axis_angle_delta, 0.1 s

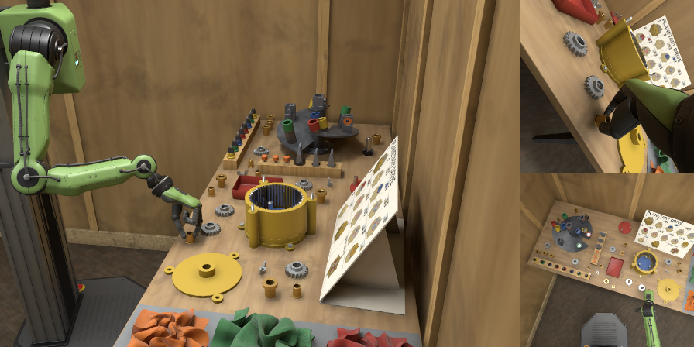R 431 -353 29, 1 -37 -93, 100 0 1, 6, tips 15 31 124, 15 61 125, 6 44 64, -10 42 56. Base. Camera 510 -1551 782, 9 90 -44, 99 -11 -2

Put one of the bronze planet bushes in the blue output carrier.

position: 0.4 -0.9 2.3; rotation: 0.00 0.14 -0.99 3.5; gripper: 0.0; thumb: 0.1 0.9 -0.3; index: 0.1 -0.8 -0.3; middle: 0.0 0.0 0.0; ring: 0.0 -0.1 0.0
base: 0.0 0.0 0.0
